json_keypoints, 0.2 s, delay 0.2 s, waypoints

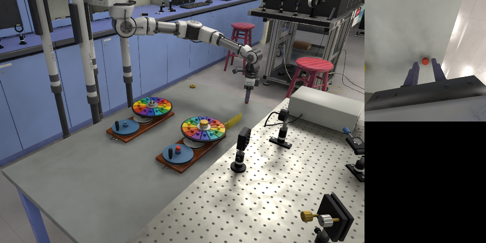R 856 188 30, 0 -1 -100, -17 99 -1, 32. Base. Camera 1139 -1169 693, -37 77 -52, 89 45 2
{"arm": {"points": [855.9, 188.4, 149.6, 860.4, 161.9, 29.7, 851.4, 213.5, 29.4]}, "base": [0.0, 0.0, 0.000]}

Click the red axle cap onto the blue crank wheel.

{"arm": {"points": [855.5, 188.1, 138.4, 860.1, 162.2, 18.5, 851.5, 213.9, 18.4]}, "base": [0.1, 0.4, 0.000]}
